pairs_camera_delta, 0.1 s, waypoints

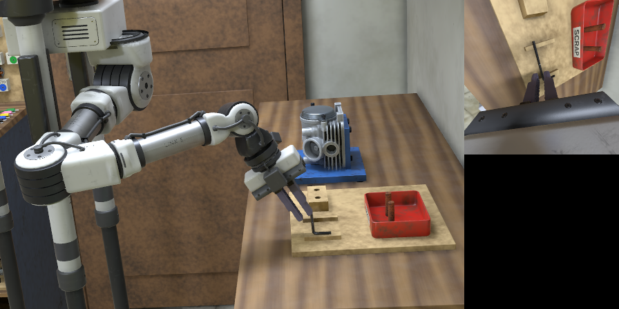R 136 111 1494, 57 79 24, 82 -52 -23, 11. Base. Camera 657, -8 -94 -32

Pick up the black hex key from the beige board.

position x=+3 y=+4 z=+1 | base forward=+0 left=+0 turn_left=+0.0
